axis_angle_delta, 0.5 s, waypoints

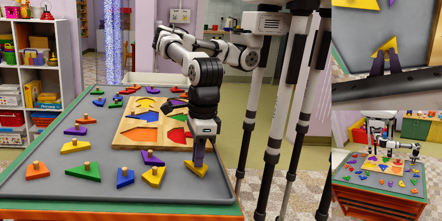R 469 517 41, 0 0 -100, 9 -100 0, 13. Base. Camera 566 1123 388, -2 -94 -34, -100 0 4

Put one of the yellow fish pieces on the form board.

position: 3.4 -8.7 3.8; rotation: 0.00 0.01 1.00 11.3; gripper: 0.0
base: 0.0 0.0 0.0
